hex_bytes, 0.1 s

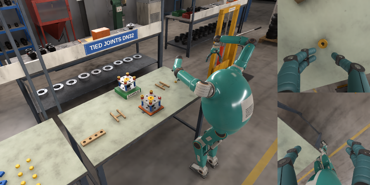R 751 891 1823, 0 100 0, 100 0 -3, 121, tips 0 -70 145, 12 68 146, -12 68 147. L 378 1064 1774, 1 100 1, -26 0 97, 40, tips 0 29 145, 12 -28 146, -12 -28 147. Base. Camera 1111, -3 57 82, 100 5 0

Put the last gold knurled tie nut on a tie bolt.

8008008008008008000BB80080080080080080080080080083F80484F800800800AE6800800800800800800800800800800800800
